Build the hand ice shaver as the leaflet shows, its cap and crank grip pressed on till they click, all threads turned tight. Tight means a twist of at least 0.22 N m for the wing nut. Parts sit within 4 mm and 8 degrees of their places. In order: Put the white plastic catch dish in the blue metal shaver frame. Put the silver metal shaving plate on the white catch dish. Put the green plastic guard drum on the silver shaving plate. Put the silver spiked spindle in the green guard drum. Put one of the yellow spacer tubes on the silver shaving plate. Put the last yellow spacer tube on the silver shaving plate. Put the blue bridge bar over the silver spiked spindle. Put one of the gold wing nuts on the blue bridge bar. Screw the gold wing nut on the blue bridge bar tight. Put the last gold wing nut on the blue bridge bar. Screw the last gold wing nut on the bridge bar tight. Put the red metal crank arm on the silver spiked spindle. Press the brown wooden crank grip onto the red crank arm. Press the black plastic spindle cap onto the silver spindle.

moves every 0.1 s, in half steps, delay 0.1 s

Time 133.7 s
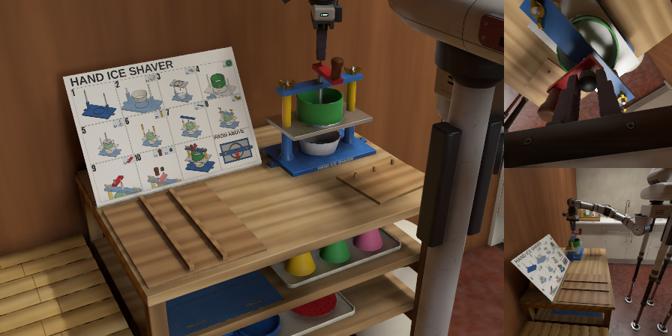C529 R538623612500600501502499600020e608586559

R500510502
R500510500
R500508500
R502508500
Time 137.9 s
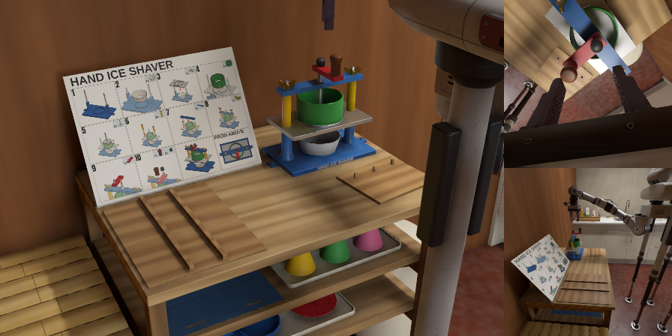C529 R541602608500600501502499600059e607576555

hold
hold
hold
hold
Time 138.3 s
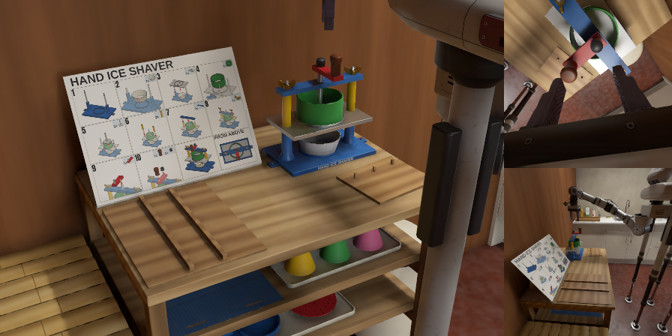C529 R541602608500600501502499600059e607576555

done
